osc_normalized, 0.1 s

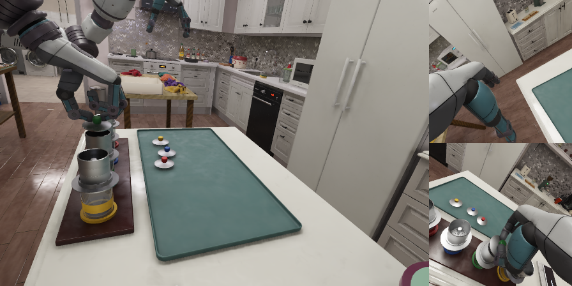R 573 -260 170, 1 0 -100, 100 -4 1, 3, tips 24 40 134, 27 72 136, 9 55 83. L 819 189 384, 0 0 -100, -100 0 0, 119, tips 22 14 152, 30 -130 154, 6 -130 154. Camera 607 -798 353, 39 83 -39, 92 -38 11

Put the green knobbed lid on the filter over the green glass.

[0.001, 0.003, -0.001, -0.040, -0.017, 0.000, 1.00, 0.000, 0.000, 0.000, 0.000, 0.000, 0.000, 0.000, 0.000, 0.000, 0.000, 0.000, 0.000, 0.000, 0.000, 0.000, -1.00, 0.000, 0.000, 0.000, 0.000, 0.000, 0.000, 0.000, 0.000, 0.000]
